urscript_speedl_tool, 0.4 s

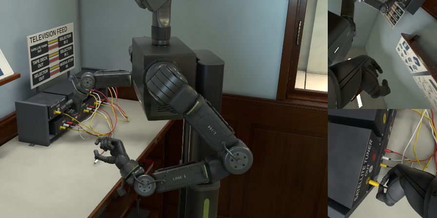R -446 750 1851, -74 45 -50, 16 84 52, 0, tips 14 30 90, 15 46 92, 6 37 62, -8 34 55, -18 33 50. L -200 601 1226, -89 -41 -22, 2 43 -90, 11, tips 14 -23 91, 14 -56 92, 6 -37 63, -8 -34 56, -18 -33 50. Base. Camera 892, 1 36 93, 100 -3 0

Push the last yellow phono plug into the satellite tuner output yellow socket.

speedl(in_tool([0.000, 0.000, 0.000, 0.00, 0.00, 0.00]), a=5) # right
rq_move(254) # right
set_thumb([0.006, 0.034, -0.023]) # right
set_index([0.011, -0.035, -0.026]) # right
set_middle([0.000, 0.000, -0.007]) # right
set_ring([0.000, 0.000, -0.005]) # right
set_little([0.002, 0.002, -0.005]) # right
speedl(in_tool([0.000, 0.000, 0.000, 0.00, 0.00, 0.00]), a=5) # left
rq_move(222) # left
set_thumb([0.000, 0.000, 0.000]) # left
set_index([0.000, 0.000, 0.000]) # left
set_middle([0.000, 0.000, 0.000]) # left
set_ring([0.000, 0.000, 0.000]) # left
set_little([0.000, 0.000, 0.000]) # left
set_base([0.000, 0.000, 0.000])
